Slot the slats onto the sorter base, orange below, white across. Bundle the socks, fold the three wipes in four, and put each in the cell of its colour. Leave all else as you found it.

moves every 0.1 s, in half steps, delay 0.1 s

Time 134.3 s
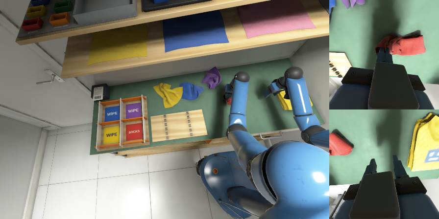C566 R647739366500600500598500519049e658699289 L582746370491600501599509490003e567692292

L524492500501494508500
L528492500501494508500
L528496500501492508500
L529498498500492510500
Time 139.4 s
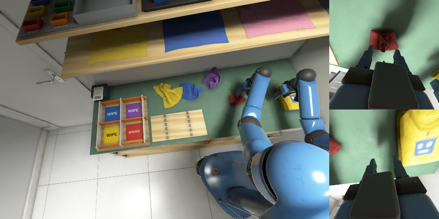C566 R661738360500600500599500511049e663701283 L601740371490600500599510510060e576686297

R521498481 L464492495500500488500
R515500480 L470492497502500488500
R511500483 L478494499501500492500
R506500489 L484496498501500494500
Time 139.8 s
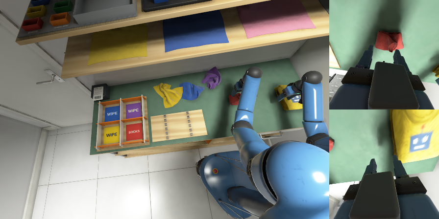C566 R665738356500600501599500510049e663702279 L595738370499600500600501510060e571690294

R503500494
hold
hold
L500498500
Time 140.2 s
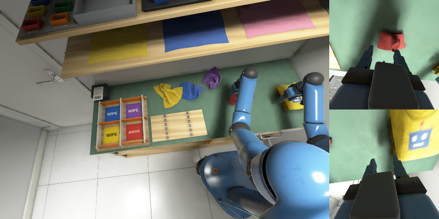C566 R665738355500600500599500510049e663702278 L594738370500600501600500510060e570690294

hold
hold
hold
L504504503500496500506
L509508507498490500518
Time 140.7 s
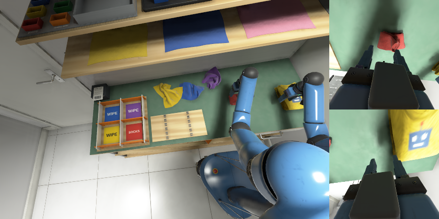C566 R665738355500600500599500510049e663702278 L594738370500600501599500511060e570690294

L514514512498484500500
L518520513500480500534
L522524515502478500500
L520528515500476500500
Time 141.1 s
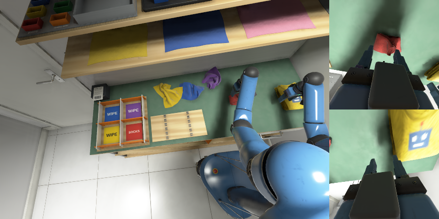C566 R665738355500600500599500510049e663702278 L598744374500600500596500527060e572687297

L515536510500484500500
L507540505
L502542502
L500540502
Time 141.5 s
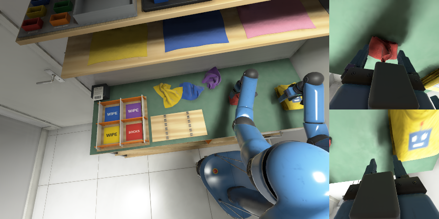C566 R665738355500600500599500510049e663702278 L600752375500600500595500532094e574686300

L500536500
L500532500
L500524500
L500516498
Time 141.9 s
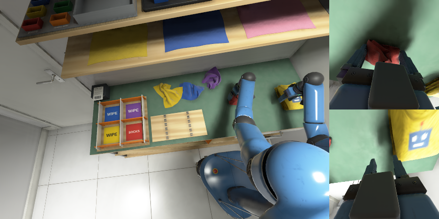C566 R665738355500600500599500510049e663702278 L600759375500600500595500532094e574685301

L500510498
hold
hold
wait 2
L500504498500500498495
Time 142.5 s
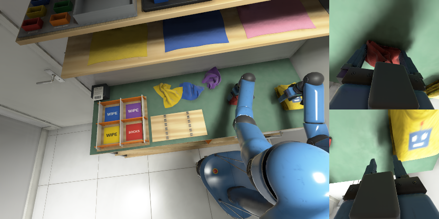C566 R665738355500600500599500510049e663702278 L600759375500600500595500532094e574684301

hold
hold
hold
L500506498500498498495
hold
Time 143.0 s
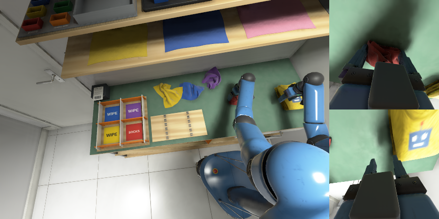C566 R665738355500600500599500510049e663702278 L600759375500600500595500532086e574684301

L502504498500500498495
hold
L502506498500500498495
hold
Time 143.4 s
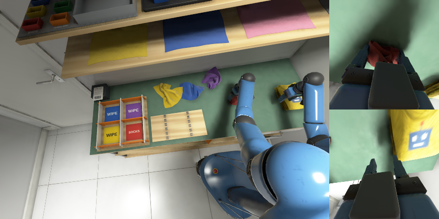C566 R665738355500600500599500510049e663702278 L600759375500600500595500532078e574684301

L502504498500500498495
hold
L502504500500500498495
hold
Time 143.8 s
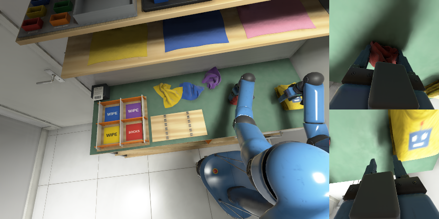C566 R665738355500600500599500510049e663702278 L600759375500600500595500532069e574684301

L502504500500500498495
hold
L502504498500500498495
hold
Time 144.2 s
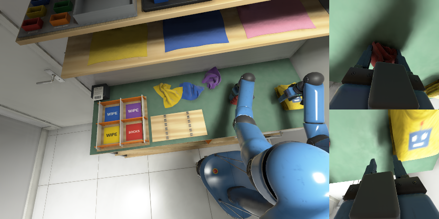C566 R665738355500600500599500510049e663702278 L600759375500600500595500532060e574684301

L502506500500500500495
hold
L502504498502500498495
hold
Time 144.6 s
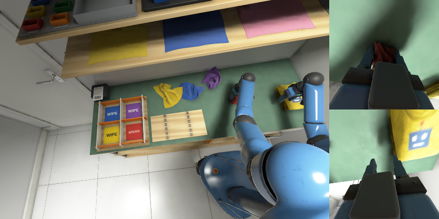C566 R665738355500600500599500510049e663702278 L600759375500600500595500532051e574684301

L502504500500500498495
hold
L502504498500500498495
hold
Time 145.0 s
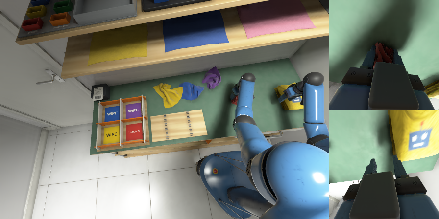C566 R665738355500600500599500510049e663702278 L600759375500600500595500532043e574684301

L500506500500500500495
hold
L502504498500498498495
hold
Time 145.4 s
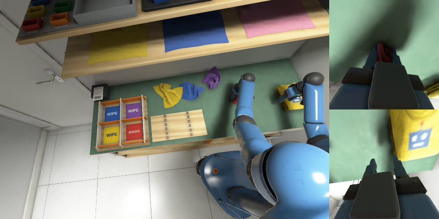C566 R665738355500600500599500510049e663702278 L600759375500600500595500532034e574684301

L500506500500500500495
hold
L502504498500500498495
hold
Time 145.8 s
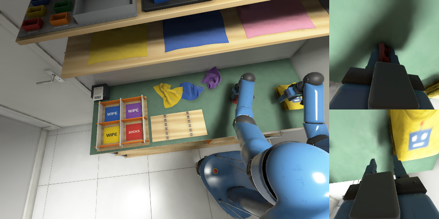C566 R665738355500600500599500510049e663702278 L600759375500600500595500532027e574684301

L500506500500500500495
hold
L502504498500500500495
hold
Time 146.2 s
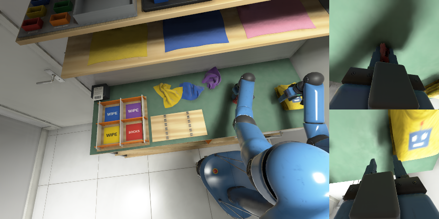C566 R665738355500600500599500510049e663702278 L600759375500600500595500532021e574684301

L500506498500500498495
hold
hold
hold
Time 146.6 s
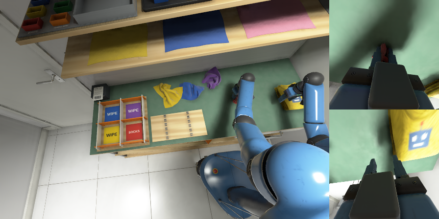C566 R665738355500600500599500510049e663702278 L600759375500600500595500532020e574684301

L502506500500500500495
hold
L500504498500500500505
hold
hold
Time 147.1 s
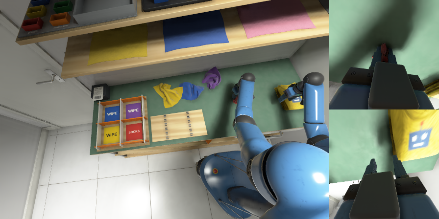C566 R665738355500600500599500510049e663702278 L600759375500600500595500532019e574684301

hold
L500498498
L500488498
L499474496500500500505
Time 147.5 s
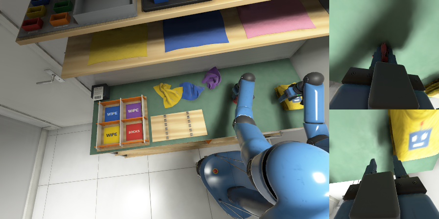C566 R665738355500600500599500510049e663702278 L600758375500600500595500532019e574685300

L499462496
L497456495
L497456495
L497458495
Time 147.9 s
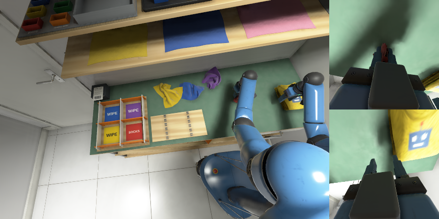C566 R665738355500600500599500510049e663702278 L599748374500600500595500532019e573687298

L498458498
L498456498
L496458497
L496468497
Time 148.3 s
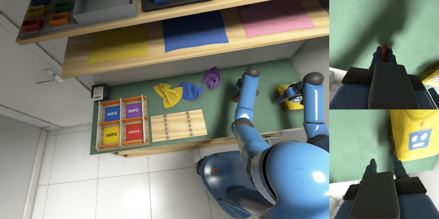C566 R665738355500600500599500510049e663702278 L598739373500600500595500532019e573687298

L498478498
L500488498
hold
L500500500
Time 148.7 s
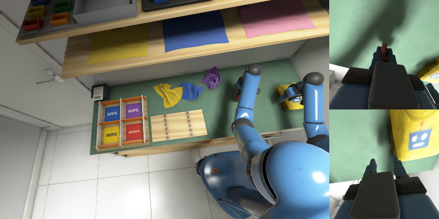C566 R665738355500600500599500510049e663702278 L598737373500600500595500532019e573687298

hold
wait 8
L486498496
L471498494
L453500489500502502500
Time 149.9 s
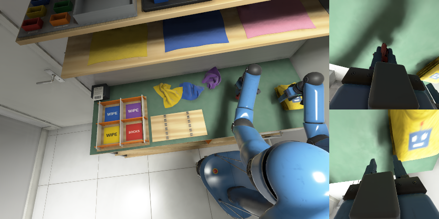C566 R665738355500600500599500510049e663702278 L595737372500600500595500532019e571688297

L438500484499504504500
L424498480500504502500
L414498479500504502500
L412500479499504504500
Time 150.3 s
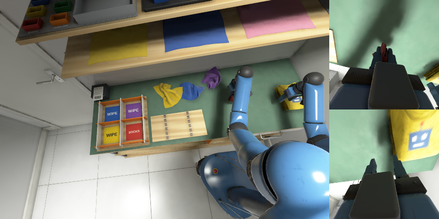C566 R665738355500600500599500510049e663702278 L579736368499600500596501529019e564692291

L412500479499504504500
L412498479499504504500
L413498477497504504500
L412498479497504504500
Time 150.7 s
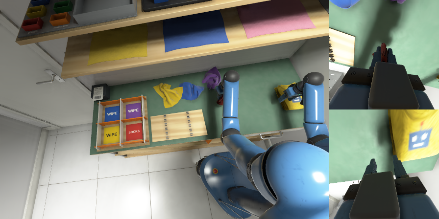C566 R665738355500600500599500510049e663702278 L562736364497600500596503526019e558696286

L412498479499504504500
L412498479499506504500
L413500477499506504500
L413498477499504504500
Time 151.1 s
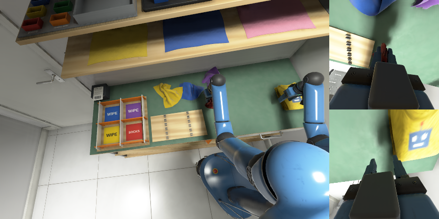C566 R665738355500600500599500510049e663702278 L540736358495600499597505522019e552697282

L412498479499504504500
L413500477497504504500
L413500477499504506500
L413498477499504506500
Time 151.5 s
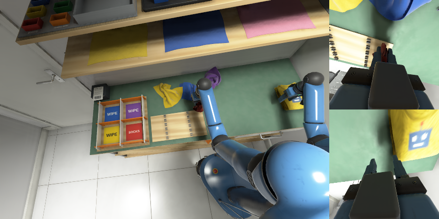C566 R665738355500600500599500510049e663702278 L520736353492600499598508519019e546698280

L413498477499502506505
L413498475499502508500
L413498475499502508500
L413498475499502508500
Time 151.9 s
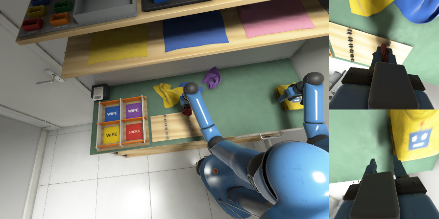C566 R665738355500600500599500510049e663702278 L501736348488599498598512517019e541697279

L413498475499502508500
L411498474499502508500
L411498474499502508500
L413498475499502508500
